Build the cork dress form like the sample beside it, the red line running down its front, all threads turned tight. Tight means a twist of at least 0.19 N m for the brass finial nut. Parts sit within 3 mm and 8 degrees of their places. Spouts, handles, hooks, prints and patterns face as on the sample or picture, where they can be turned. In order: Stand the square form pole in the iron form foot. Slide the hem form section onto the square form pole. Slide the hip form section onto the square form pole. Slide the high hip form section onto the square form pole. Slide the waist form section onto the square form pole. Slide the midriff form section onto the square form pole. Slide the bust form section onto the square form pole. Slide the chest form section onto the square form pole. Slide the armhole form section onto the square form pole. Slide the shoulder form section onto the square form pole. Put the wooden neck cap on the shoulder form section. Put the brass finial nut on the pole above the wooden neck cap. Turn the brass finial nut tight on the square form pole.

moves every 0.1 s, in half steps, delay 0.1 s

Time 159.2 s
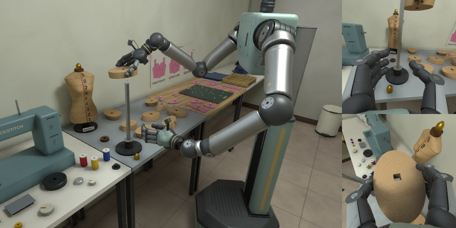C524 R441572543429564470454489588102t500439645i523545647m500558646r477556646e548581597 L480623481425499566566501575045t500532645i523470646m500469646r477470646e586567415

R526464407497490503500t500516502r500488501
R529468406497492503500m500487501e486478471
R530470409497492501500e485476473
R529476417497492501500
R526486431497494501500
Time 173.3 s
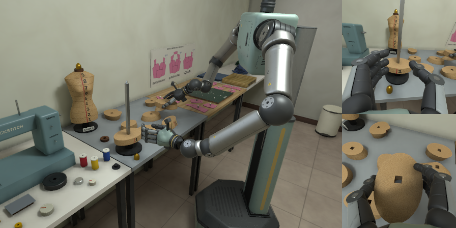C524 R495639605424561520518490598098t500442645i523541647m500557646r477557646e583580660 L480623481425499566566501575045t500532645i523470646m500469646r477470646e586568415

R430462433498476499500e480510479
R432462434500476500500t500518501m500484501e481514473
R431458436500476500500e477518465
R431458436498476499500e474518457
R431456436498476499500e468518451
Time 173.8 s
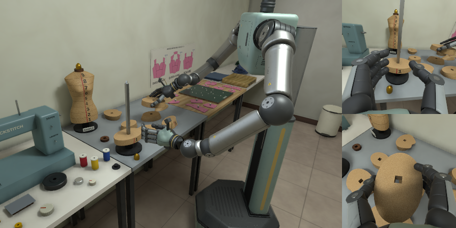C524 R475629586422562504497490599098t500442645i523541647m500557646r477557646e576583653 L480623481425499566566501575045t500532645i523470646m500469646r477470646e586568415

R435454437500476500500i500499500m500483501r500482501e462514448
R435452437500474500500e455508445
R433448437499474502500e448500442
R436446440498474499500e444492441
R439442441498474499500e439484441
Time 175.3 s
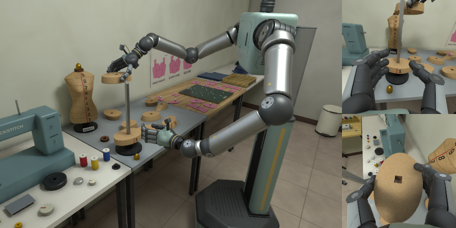C524 R432577536440563451431491572098t500442645i523541647m500557646r477557646e533561612 L480623481425499566566501575045t500532645i523470646m500469646r477470646e586567415

R544446423499482502500
R555458423499484502500
R559470427497488501500
R558482435497492501500
R547500452500494500500
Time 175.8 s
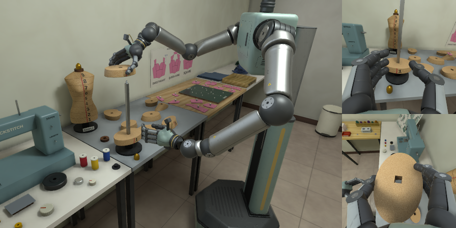C524 R443564514448562442421490561098t500442645i523541647m500557646r477557646e530555601 L480623481425499566566501575045t500532645i523470646m500469646r477470646e586567415

R527518474500496500500
R511522494
R504512501
hold
hold
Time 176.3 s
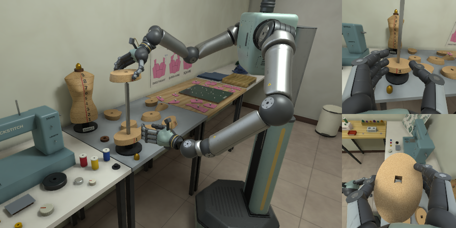C524 R450567507449562440419490558098t500442645i523541647m500557646r477557646e532559598 L480623481425499566566501575045t500532645i523470646m500469646r477470646e586567415

hold
hold
hold
R504496506
hold
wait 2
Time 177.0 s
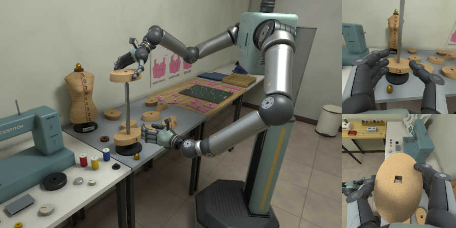C524 R450567507449562440419490558098t500442645i523541647m500557646r477557646e532559598 L480623481425499566566501575045t500532645i523470646m500469646r477470646e586567415

R505506504
R505516504501500498500
R505522504
R503520503
R503520503
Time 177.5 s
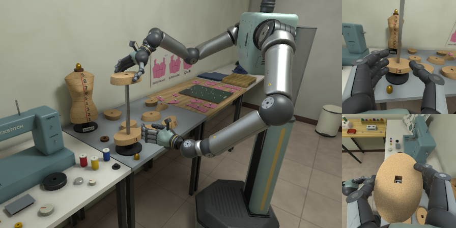C524 R450571507450563440419491558098t500442645i523541647m500557646r477557646e533561598 L480623481425499566566501575045t500532645i523470646m500469646r477470646e586567415

R504518501
R504526501
R504538501e507514509
R504556501e513520512
R503572503e518528509
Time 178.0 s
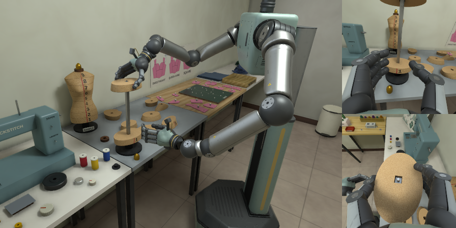C524 R450580507450563440419491558098t500442645i523541647m500557646r477557646e535565600 L480623481425499566566501575045t500532645i523470646m500469646r477470646e586567415

R503582503e520532508
R504586501e521532506
R504590501e521528502
R504590501e520524499
R504592501
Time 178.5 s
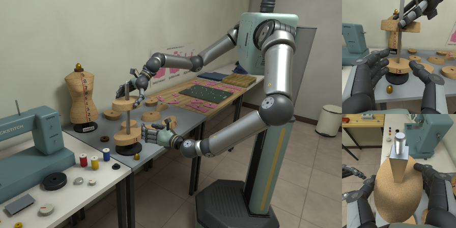C524 R450604507450563440419491558098t500442645i523541647m500557646r477557646e541573602 L480623481425499566566501575045t500532645i523470646m500469646r477470646e586567415

R504592501
R504590501
R502586501
R504576501
R504562501
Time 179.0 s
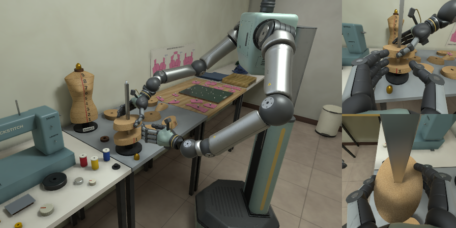C524 R450629507450563440419491558098t500442645i523541647m500557646r477557646e545579599 L480623481425499566566501575045t500532645i523470646m500469646r477470646e586567415

R504544501
R504530501
R504518500
R504514501
R502506501
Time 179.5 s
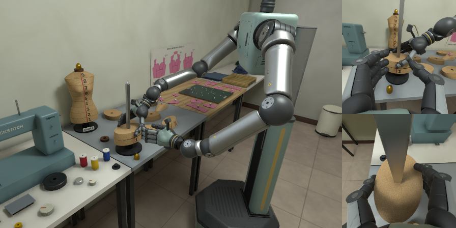C524 R450640507450562440419490558098t500442645i523541647m500557646r477557646e547580595 L480623481425499566566501575045t500532645i523470646m500469646r477470646e586567415

R504502501
hold
hold
Rt500513501m500487501r500487501 L508500497498494499500t500502500i500498500m500498500r500498500
Rt500504501m500496501r500496501 L514504491497488497500t500505500i500494500m500495500r500495500
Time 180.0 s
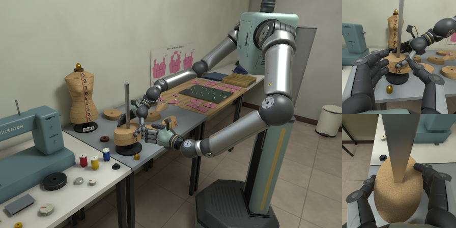C524 R450640507449562440419490558098t500442645i523541647m500557646r477557646e547580595 L480623480425500566566501575045t500532645i523470646m500469646r477469646e586567415

Rt500499500m500501500r500501500 L522508483494480493500t500509500i500491500m500492500r500491500
Ri500501500 L528512479492476493500t500511500i500489500m500489500r500489500
R504502501t500499500i500502500 L534514475490472492500t500512500i500489500m500488500r500489500
Rt500499500m500500501r500500501 L535516473490468492500t500512500i500488500m500488500r500489500
Rt500497500i500504500m500502500r500502500 L535514473491466490500t500512500i500488500m500489500r500488500
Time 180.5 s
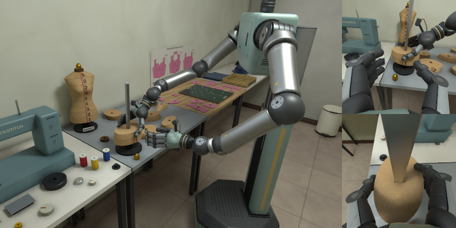C524 R450641507450563440419490558102t500440645i523541647m500560646r477560646e547580595 L487627474412509548548503588070t500544645i523457647m500456647r477457647e593565412

R505496504t500494500i500509500m500506500r500505500e494494504 L536514474493466491500t500513500i500488500m500489500r500488500
R510486513t500493500i500515500m500510500r500509500 L537516472493466491500t500513500i500489500m500489500r500488500
R517472526t500491500i500519500m500511500r500511500 L535518473494468489500t500513500i500489500m500489500r500489500
R528460539t500495500i500517499m500505500r500505500 L534516475494466487500
R534454550500502500500t500498500i500511499m500499500r500500501 L535514473494466487500
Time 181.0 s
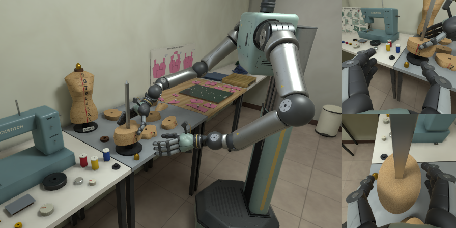C524 R453637511450563440419490558123t500431645i523560647m500572646r477571646e548581600 L495632465404521518519505598105t500562645i523439647m500439647r477439647e600565412

R544460563498508499500r500497501 L535514473496466488500t500502500e511518511
R552472575498516499500m500497500r500496500 L532514474496468488500
R556486581500524500500m500498500r500497500e564534577 L529514477496470490500
R559496584500530500500m500498500e572530574 L526512478497474490500
R563500585498530499500e578526570 L519508484499480493500
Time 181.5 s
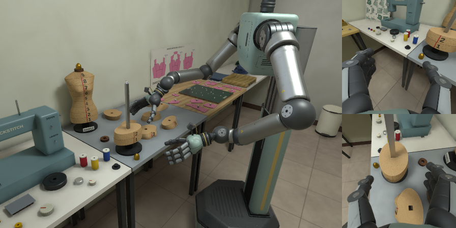C524 R465629530442563448429491569120t500431645i523567646m500568647r477567647e560590620 L504637457406533488490508599110t500565645i523437647m500437647r477437647e604570415

R561500585497530501500e576520563 L515506489500486496500
R559502584499532502500e573512559
R561502585500532500500e571506559
R559500584498532499500e567498555
R558502586498532499500e563492553 L502498501
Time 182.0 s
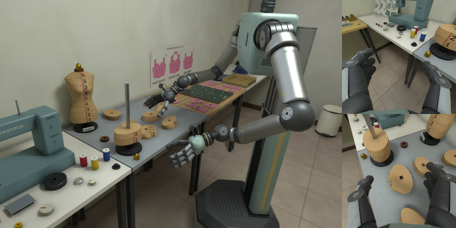C524 R482630553429562467452492587119t500431645i523567646m500567647r477567647e581594638 L507638455409535480482508598110t500565645i523437647m500437647r477437647e605573417

R559502584500532500500e556488548
R561502585500532500500e551488544
R559502584499532502500
R557502585499532502500
R558502586500532500500
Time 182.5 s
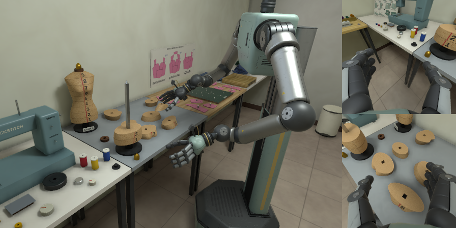C524 R498630576422562488480493598119t500431645i523567646m500567647r477567647e597591652 L507638455409535480482508598110t500565645i523437647m500437647r477437647e605573417

R557502583502532501500
R551502576502528501500e534496507
R544502567502526501500e527496507
R533502552502520501500e524500499
R523502535502514501500e519504497
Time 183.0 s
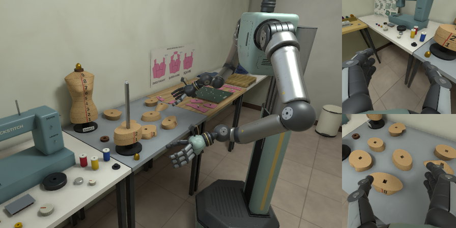C524 R512631597422562508505494600119t500431645i523567646m500567647r477567647e608589656 L507638455409535480482508598110t500565645i523437647m500437647r477437647e605573417

R512500520
hold
hold
hold
hold
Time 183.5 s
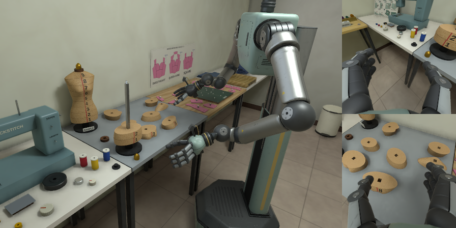C524 R514631601422562512510493599119t500431645i523567646m500567647r477567647e611589656 L507638455409535480482508598110t500565645i523437647m500437647r477437647e605573417

hold
R501500498
hold
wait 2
B500499497
B499495487
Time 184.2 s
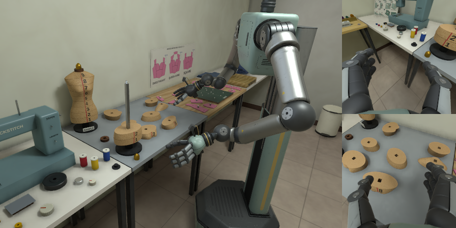C524 R514631600422561512510493599119t500431645i523567646m500567647r477567647e610589656 L507638455409535480482508598110t500565645i523437647m500437647r477437647e605573417

B497490474
B495485461
B494481449
B492477439
B491474432
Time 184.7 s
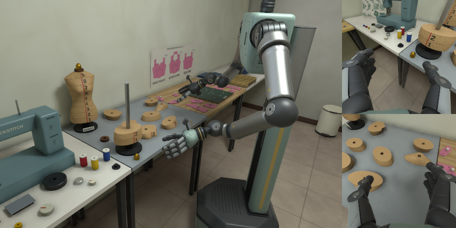C524 R523631619424562521521493598119t500431645i523567646m500567647r477567647e625589663 L499638475407535491493508599110t500565645i523437647m500437647r477437647e593573426

B491473428
B491473427
B491473428
B491474431
B492477439
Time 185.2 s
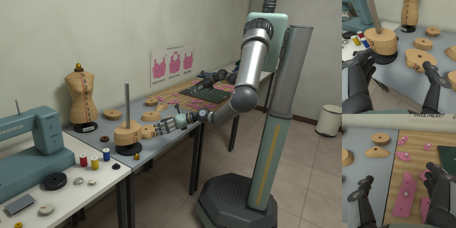C524 R554631658432562541546493588119t500431645i523567646m500567647r477567647e664589672 L492638525408535516520508598110t500565645i523437647m500437647r477437647e569573453

B493480446
B495485457
R499498497500502500500 B496489469
B498493483
hold
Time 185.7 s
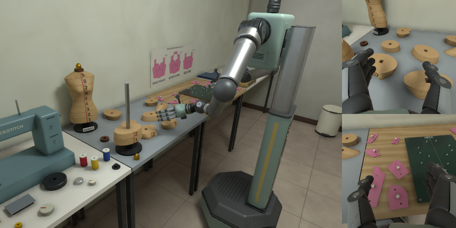C524 R581631679441562552562493578119t500431645i523567646m500567647r477567647e691589672 L495638560412535533538509592110t500565645i523437647m500437647r477437647e557573474

hold
hold
hold
hold
hold
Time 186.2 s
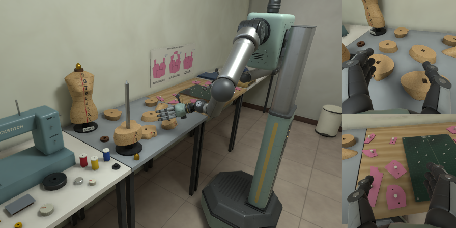C524 R581631679442562553563493577119t500431645i523567646m500567647r477567647e692590672 L495638561413535534539508592110t500565645i523437647m500437647r477437647e557573475

hold
hold
L496502511499494497500
L490506526498488495500
L483510543494484493500
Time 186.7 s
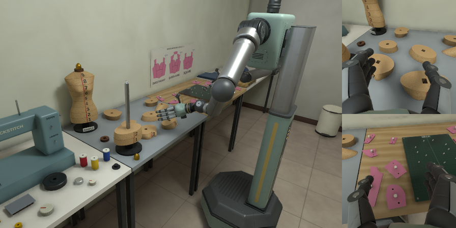C524 R581631679442562553563493577119t500431645i523567646m500567647r477567647e692590672 L495639562412536532537508592110t500565645i523437647m500437647r477437647e557574476

L476512555493478491500
L471516566494472489500
L469516572494470487500e507572617
L468518575494470487500e502564634
L466518575495468485500e501550644
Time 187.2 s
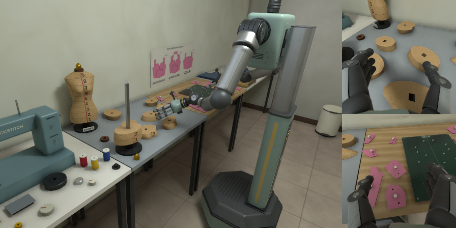C524 R581631679442562553563493577119t500431645i523567646m500567647r477567647e692590672 L488643577412545511517511598110t500565645i523437647m500437647r477437647e560591498

L467518573495468485500e499534648
L467518571497470486500e496516649
L471516566497472486500e495502638
L477512553498476488500
L483508538499482491500
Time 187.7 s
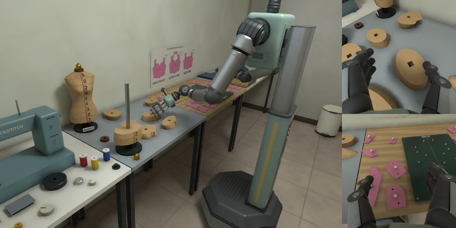C524 R581631679442562553563493577119t500431645i523567646m500567647r477567647e692590672 L478649597419557484491514599110t500565645i523437647m500437647r477437647e559599538

L488506525500488494500
L496502511501494496500
hold
hold
hold
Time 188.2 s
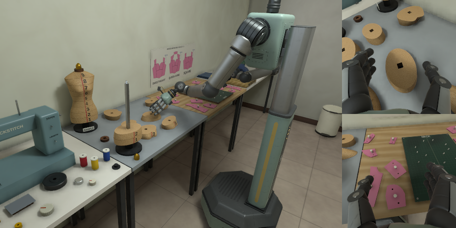C524 R582631679442562553563493577119t500431645i523567646m500567647r477567647e692590672 L475651603424561476482515597110t500565645i523437647m500437647r477437647e559597552

hold
L499500497
L500500496
hold
hold
